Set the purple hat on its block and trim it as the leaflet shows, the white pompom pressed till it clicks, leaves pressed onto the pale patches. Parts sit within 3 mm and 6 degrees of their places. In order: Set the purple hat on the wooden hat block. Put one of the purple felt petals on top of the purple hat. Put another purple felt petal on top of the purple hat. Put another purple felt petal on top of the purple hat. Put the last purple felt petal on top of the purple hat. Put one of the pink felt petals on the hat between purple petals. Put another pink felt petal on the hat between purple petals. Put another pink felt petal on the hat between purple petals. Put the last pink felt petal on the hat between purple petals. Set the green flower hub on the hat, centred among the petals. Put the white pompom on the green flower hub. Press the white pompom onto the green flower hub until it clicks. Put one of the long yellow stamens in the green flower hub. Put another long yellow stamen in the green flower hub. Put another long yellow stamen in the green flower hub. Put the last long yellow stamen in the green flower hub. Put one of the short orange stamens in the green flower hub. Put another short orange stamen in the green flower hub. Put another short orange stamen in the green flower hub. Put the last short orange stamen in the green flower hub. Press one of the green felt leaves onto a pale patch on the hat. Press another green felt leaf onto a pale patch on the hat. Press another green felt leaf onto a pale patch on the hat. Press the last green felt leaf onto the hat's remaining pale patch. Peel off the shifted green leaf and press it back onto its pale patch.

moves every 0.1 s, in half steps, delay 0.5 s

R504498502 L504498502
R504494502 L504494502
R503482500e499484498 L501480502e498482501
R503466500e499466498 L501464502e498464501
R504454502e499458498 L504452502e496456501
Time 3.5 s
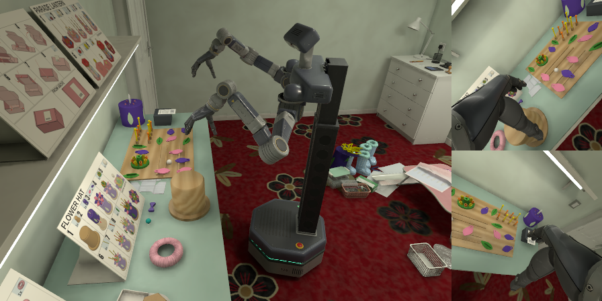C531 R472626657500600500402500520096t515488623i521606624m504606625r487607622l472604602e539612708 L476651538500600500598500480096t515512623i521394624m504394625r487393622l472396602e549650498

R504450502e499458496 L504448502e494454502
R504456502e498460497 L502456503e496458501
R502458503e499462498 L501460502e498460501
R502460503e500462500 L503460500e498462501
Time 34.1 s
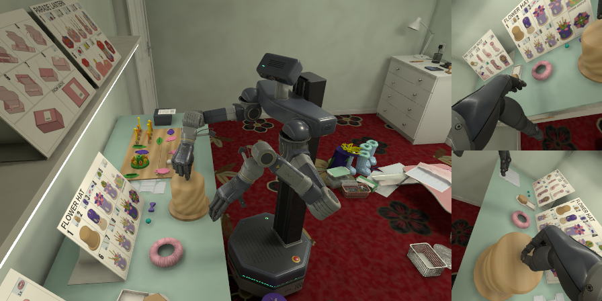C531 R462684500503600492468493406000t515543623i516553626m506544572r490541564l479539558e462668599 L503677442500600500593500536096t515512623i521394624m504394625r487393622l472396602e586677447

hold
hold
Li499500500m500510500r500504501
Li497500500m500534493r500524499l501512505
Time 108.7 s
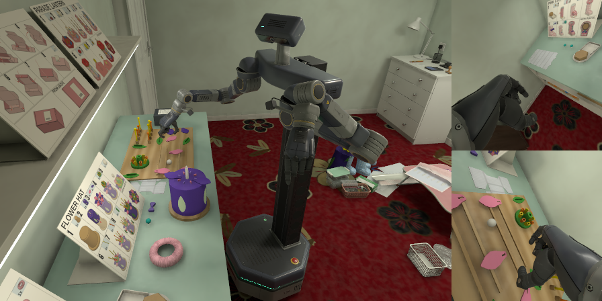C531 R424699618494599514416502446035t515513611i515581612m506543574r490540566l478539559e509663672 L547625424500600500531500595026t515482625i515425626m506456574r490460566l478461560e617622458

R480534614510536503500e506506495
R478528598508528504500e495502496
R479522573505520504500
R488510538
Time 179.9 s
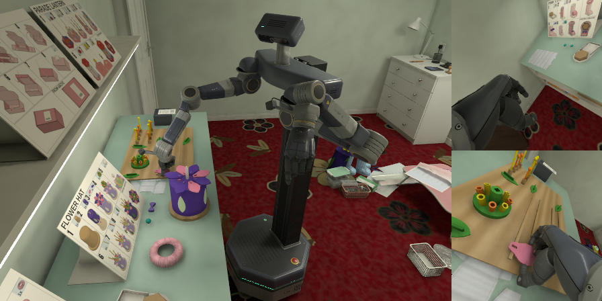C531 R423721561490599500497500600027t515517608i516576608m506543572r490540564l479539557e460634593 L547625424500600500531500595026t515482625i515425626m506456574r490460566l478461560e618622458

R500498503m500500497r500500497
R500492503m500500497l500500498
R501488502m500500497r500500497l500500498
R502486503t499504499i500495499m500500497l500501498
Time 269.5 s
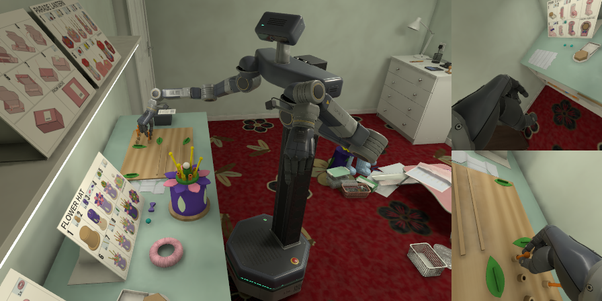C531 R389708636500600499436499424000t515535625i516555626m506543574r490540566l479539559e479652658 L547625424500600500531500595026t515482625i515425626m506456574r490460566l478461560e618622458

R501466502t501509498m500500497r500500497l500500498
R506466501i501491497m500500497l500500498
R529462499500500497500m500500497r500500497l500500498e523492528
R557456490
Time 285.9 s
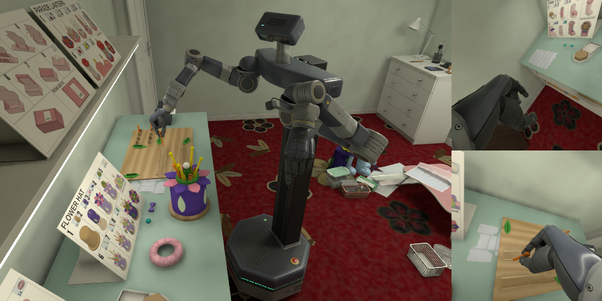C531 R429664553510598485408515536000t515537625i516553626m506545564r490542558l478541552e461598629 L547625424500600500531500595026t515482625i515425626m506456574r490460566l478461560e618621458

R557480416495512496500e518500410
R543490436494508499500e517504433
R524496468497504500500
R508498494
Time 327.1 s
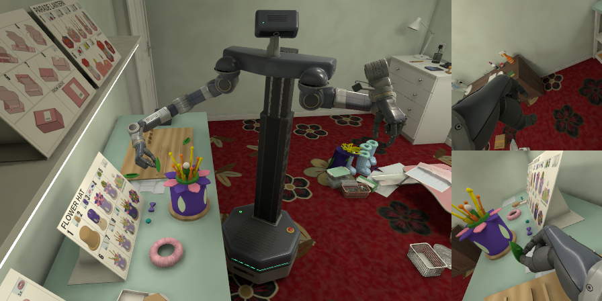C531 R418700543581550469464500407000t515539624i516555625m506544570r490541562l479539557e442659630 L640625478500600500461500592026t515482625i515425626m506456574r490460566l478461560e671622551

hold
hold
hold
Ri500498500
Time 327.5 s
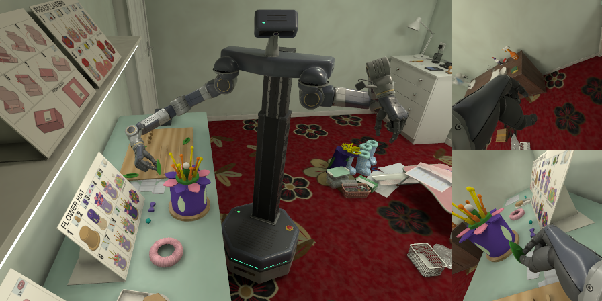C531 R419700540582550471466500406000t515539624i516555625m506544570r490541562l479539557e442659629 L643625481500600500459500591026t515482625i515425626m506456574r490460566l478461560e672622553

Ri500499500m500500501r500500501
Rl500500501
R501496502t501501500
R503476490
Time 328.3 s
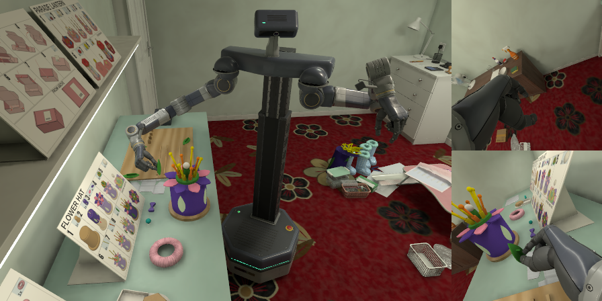C531 R420700540582550471466500406000t514539625i516556625m506544571r490541563l479539557e442659629 L643625481500600500459500591026t515482625i515425626m506456574r490460566l478461560e672622553

R527546405e494506415
R530548426500498500500m500500501
R529540449
R518522474
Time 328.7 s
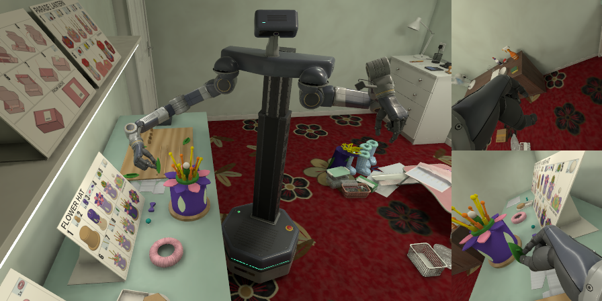C531 R422695531582550472468500405000t515539625i516556626m506544572r490541564l479539558e439658622 L643625481500600500459500591026t515482625i515425626m506456574r490460566l478461560e672622553

hold
hold
R500500503
R504500502e498512507
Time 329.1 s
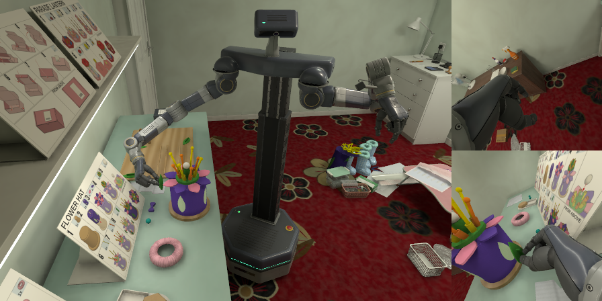C531 R428704511583549475470501404000t515539625i516556626m506544573r490541564l479539558e440660606 L643625480500600500459500591026t515482625i515425626m506456574r490460566l478461560e672622553

R519500499500502500500e500516520
R533500498502504499500e503514528
R535498497e507510520
R528498497502502499500e505508511
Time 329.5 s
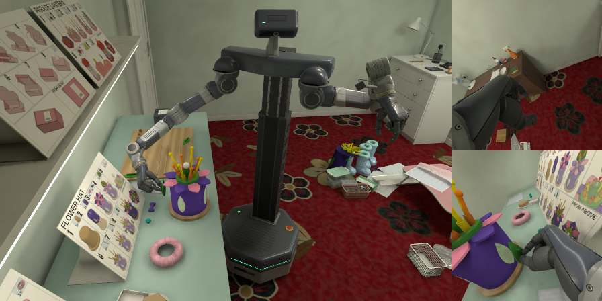C531 R429706509583550474470500405000t515539625i516556626m506544573r490541564l479539558e440660605 L643625481500600500459500591026t515482625i515425626m506456574r490460566l478461560e672622553

R520498497
R518500497
R515500497
R513498498
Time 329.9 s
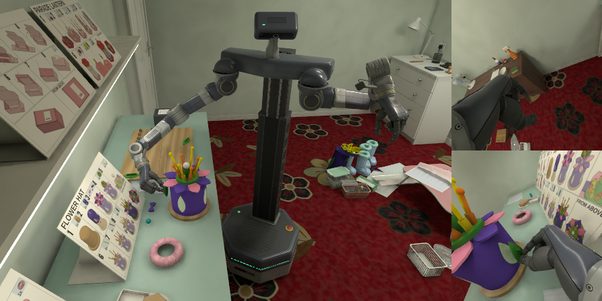C531 R434707509583549473468501405000t515539625i516556626m506544573r490541564l479539558e441663610 L643625481500600500459500591026t515482625i515425626m506456574r490460566l478461560e672622553

R510498500
hold
hold
hold
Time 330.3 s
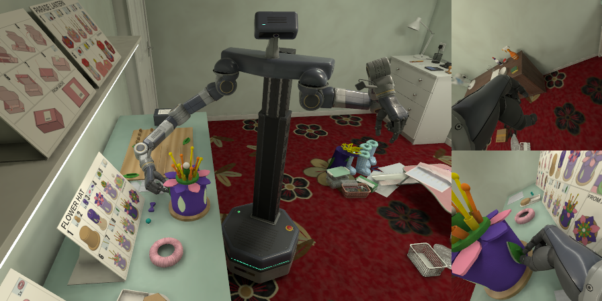C531 R438706508583549473468502405000t515539625i516556626m506544573r490541564l479539558e442664611 L643625481500600500459500591026t515482625i515425626m506456574r490460566l478461560e672622553

hold
hold
R504500499
R503500500i500499500
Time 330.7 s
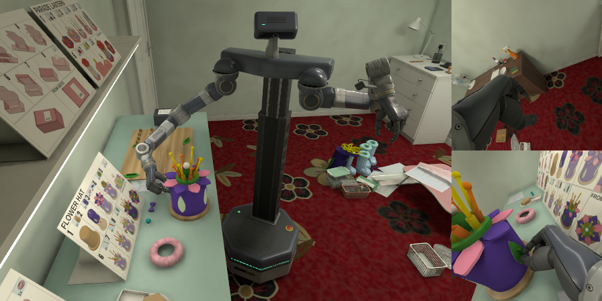C531 R439706507582549472467502406000t515539625i516556626m506544573r490541564l479539558e442665612 L643625481500600500459500591026t515482625i515425626m506456574r490460566l478461560e672622553

Rt500501500
R503500500t500499500i500501500
Rt500498500i500503500
Rt500496500i500504500
Rt500495500i499505500
Rt501491500i499508500r500500501l500500501
Ri499508500m500500501
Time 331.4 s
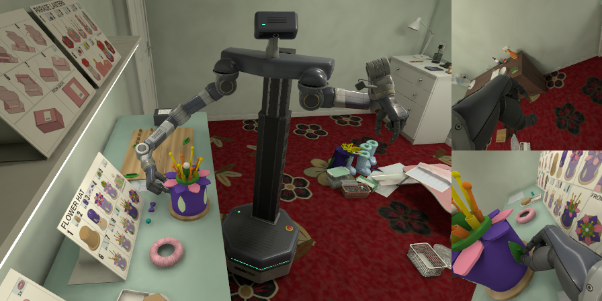C531 R439707507583549473467502405000t515539625i516556626m506544573r490541564l479539558e442665611 L643625481500600500459500591026t515482625i515425626m506456574r490460566l478461560e672622553

R501498502t501493500i499507500r500499501
hold
Rt500501500
R497498502i500498500r500500501
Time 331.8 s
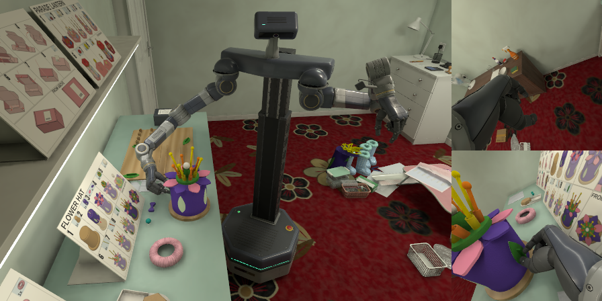C531 R439707507583549473468502405003t514534625i516560625m506544573r490541564l479539558e442665611 L643625481500600500459500591026t515482625i515425626m506456574r490460566l478461560e672622553

R495498504t500503500i500496500
hold
R497500502i500498500
hold
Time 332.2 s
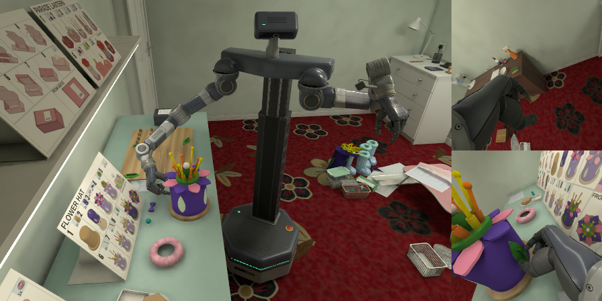C531 R440707507583549473468502405013t515528625i515567625m506544574r490540565l478539559e442665611 L643625481500600500459500591026t515482625i515425626m506456574r490460566l478461560e672622553

hold
R489492505
R478484511
R474482512
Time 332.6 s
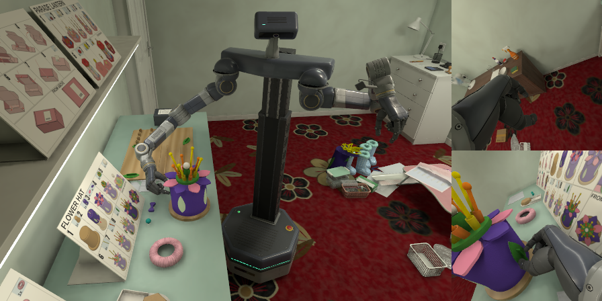C531 R439707507583549473468502405008t515531625i515563626m506544574r490540566l478539559e442665611 L643625481500600500459500591026t515482625i515425626m506456574r490460566l478461560e672622553

R471484514501500502500t500499500i500501500
R463488527504494512500
R452494543507488527500e476462505
R439498559510482540500e471452511
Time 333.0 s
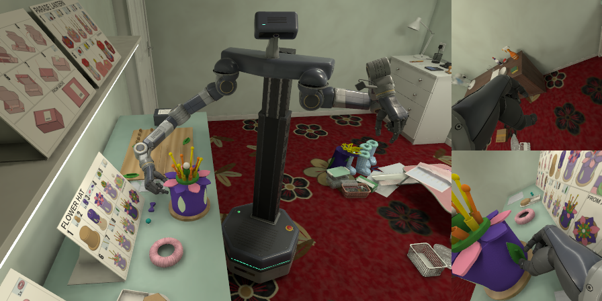C531 R437706508583549473468502405008t515531625i515563626m506544574r490540566l478539559e441664611 L643625481500600500459500591026t515482625i515425626m506456574r490460566l478461560e672622553

R428498570510478547500e473450515
R422498577509476550500e477452517
R424500578508476551500e484458522
R424500578505476554500e490468530
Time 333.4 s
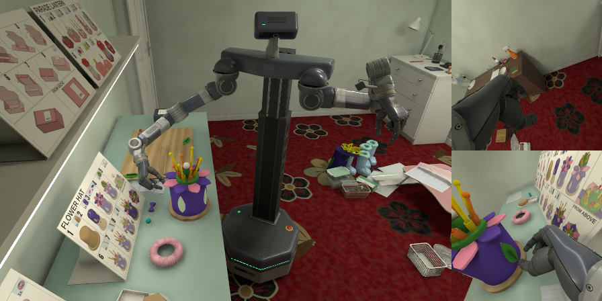C531 R429703513580556476470502404009t515530625i515564626m506544574r490540566l478539559e439661611 L643625481500600500459500591026t515482625i515425626m506456574r490460566l478461560e672622553

R425502577503476552500e495474534
R424502578501476552500e500482537
R427502576498476551500e504486542
R439502565498480544500
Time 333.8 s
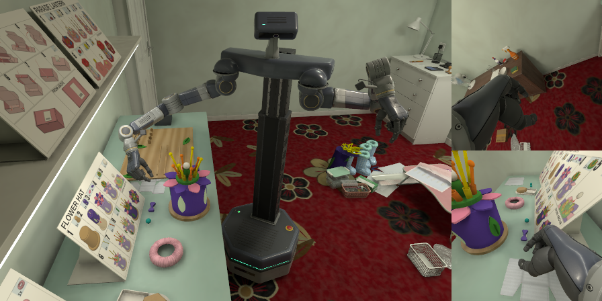C531 R412704529557582493486501401009t515530625i515564626m506544574r490540566l478539559e434650615 L643625481500600500459500591026t515482625i515425626m506456574r490460566l478461560e672622553

R453502552498484534500
R476500528497492520500
R494500509
R501500502500500500500
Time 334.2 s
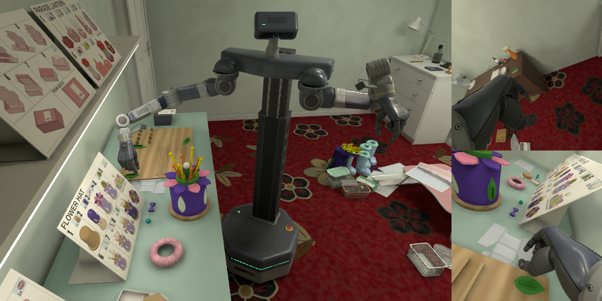C531 R391705548515599501507500400009t515530625i515564626m506544574r490540566l478539559e433644626 L643625481500600500459500591026t515482625i515425626m506456574r490460566l478461560e672622553

hold
R503500500
R503516498
R504532495
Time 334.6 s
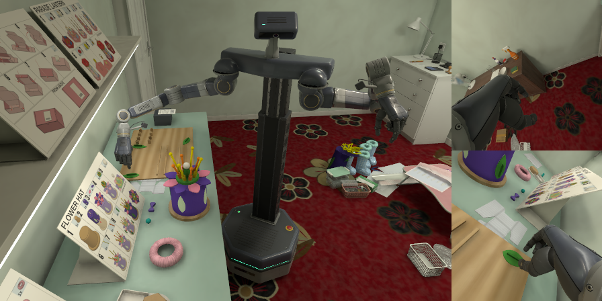C531 R383706555499600500514500401009t515530625i515564626m506544574r490540566l478539559e434644630 L643625481500600500459500591026t515482625i515425626m506456574r490460566l478461560e672622553

R502534496
R502530499
R503530500
R501526502e501508492
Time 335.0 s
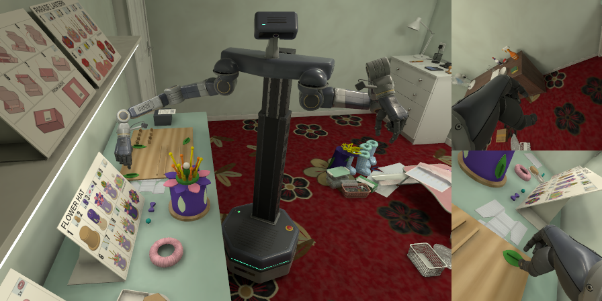C531 R384708555499600500514500401009t515530625i515564626m506544574r490540566l478539559e434645630 L643625481500600500459500591026t515482625i515425626m506456574r490460566l478461560e672622553

R501516502e498500494
hold
hold
Rt500505500i500495500
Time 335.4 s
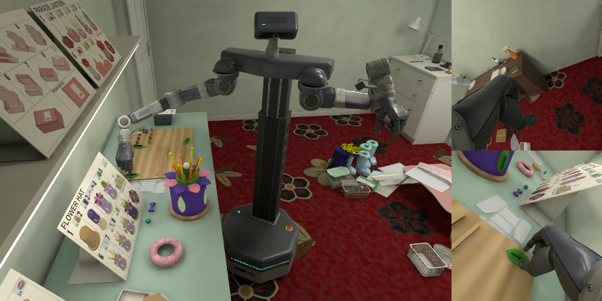C531 R384715554499600500514500401009t515530625i515564626m506544574r490540566l478539559e435649627 L643625481500600500459500591026t515482625i515425626m506456574r490460566l478461560e672622553

Rt500506500
Rt500506500i501494500
Rt500502500i500498500
Rt500503499i501496499m500499499r500500498l500500499
Rt500502500i500497500m500499500r499500500l500500501
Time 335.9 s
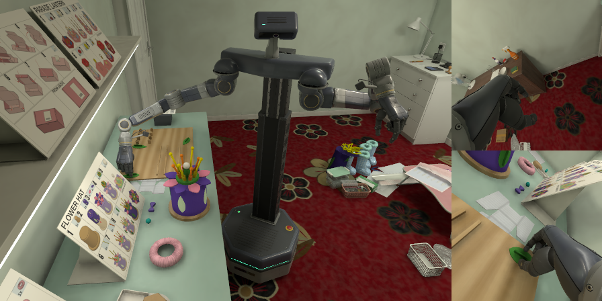C531 R384717554499600500514500401009t515530625i515564626m506544574r490540566l478539559e435649626 L643625481500600500459500591026t515482625i515425626m506456574r490460566l478461560e672622553

Rt500503499i500497499m500500499r500500499l501500500
Rm500500498r500500499l501500499
Rt500503499i500497499r500501498
R501502502m500500498r500501498l500500498
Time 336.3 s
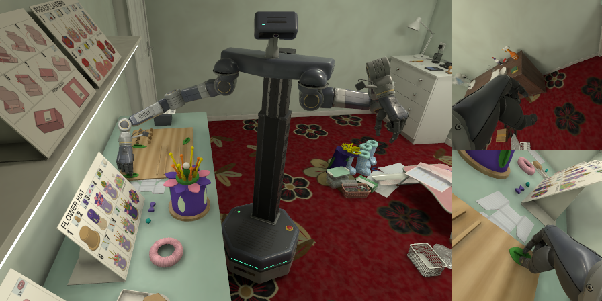C531 R384717554499600500514500401000t515536624i516558626m506544574r490540566l478539559e435649627 L643625481500600500459500591026t515482625i515425626m506456574r490460566l478461560e672622553

R501504502
R501506502m500500499r500500499
R501508502r500500499
R501498502
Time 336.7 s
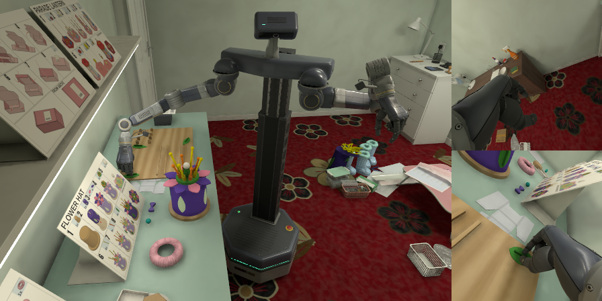C531 R384717554499600500514500401000t515538624i516556625m506544572r490540565l479540558e435649627 L643625481500600500459500591026t515482625i515425626m506456574r490460566l478461560e672622553

R501490502
R501482502
R501478502
R500468503
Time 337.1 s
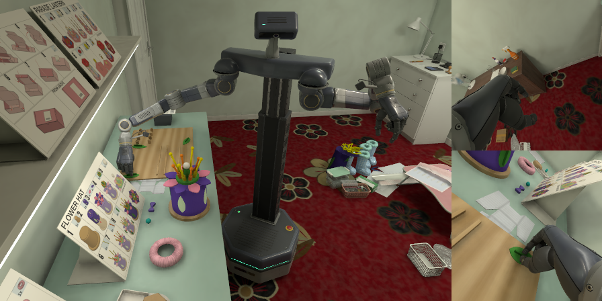C531 R384718554499600500514500401000t515538624i516555625m506544571r490541563l479540557e435649626 L643625481500600500459500591026t515482625i515425626m506456574r490460566l478461560e672622553

R501456502
R501444502
R503440500e492468513
R511454492
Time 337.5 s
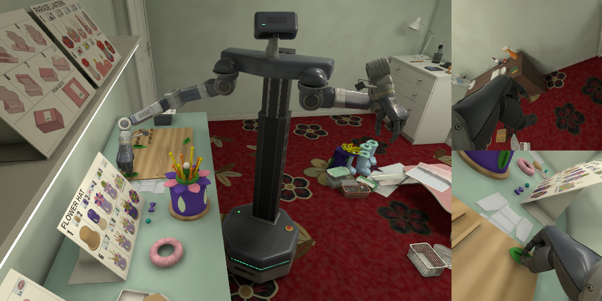C531 R384716554499600500514500401000t515538624i516555625m506544571r490541563l479540557e435649627 L643625481500600500459500591026t515482625i515425626m506456574r490460566l478461560e672622553

R523472481
R534478468
R539474462
R539470459
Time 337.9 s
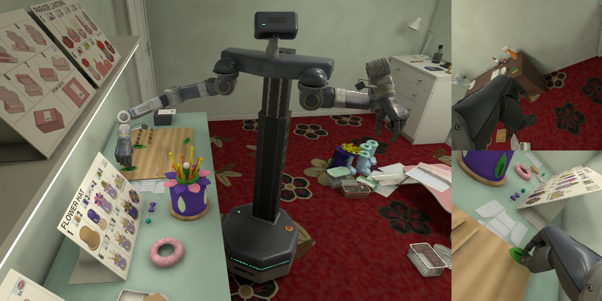C531 R384704554499600500514500401000t515538624i516555625m506544571r490541563l479540557e434643630 L643625481500600500459500591026t515482625i515425626m506456574r490460566l478461560e672622553

R538468457498502501500e492480493
R536468454498504507500e493474498
R536468454498504514500
R534468455497504517500
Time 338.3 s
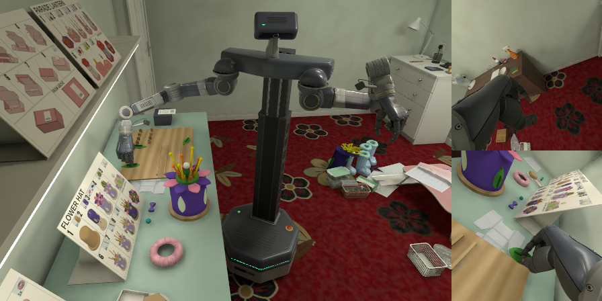C531 R389699548499600500514500401000t515538624i516555625m506544571r490541563l479540557e434641631 L643625481500600500459500591026t515482625i515425626m506456574r490460566l478461560e672622553

R530466453497504517500
R529468451497504517500
R531468450497504517500e488460474
R529466451499504516500
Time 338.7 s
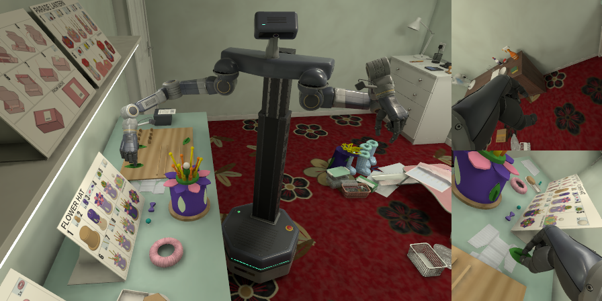C531 R397692538495600499512500401000t515538624i516555625m506544571r490541563l479540557e432637631 L643625481500600500459500591026t515482625i515425626m506456574r490460566l478461560e672622553

R529466451499504516500
R529468451497504517500
R529468451497504517500
R527468453499504516500
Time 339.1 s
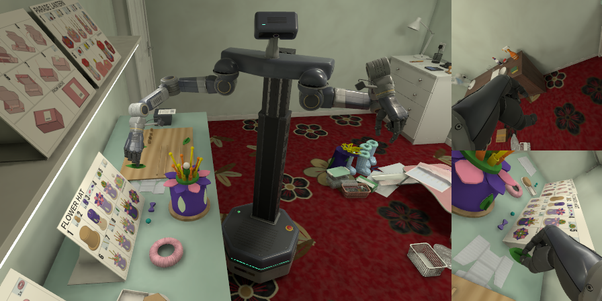C531 R404684525480598498508500400000t515538624i516555625m506544571r490541563l479540557e430628627 L643625481500600500459500591026t515482625i515425626m506456574r490460566l478461560e672622553

R526468451499504516500e498462450
R529468451499504516500
R531468450500504517500
R531470450500504517500
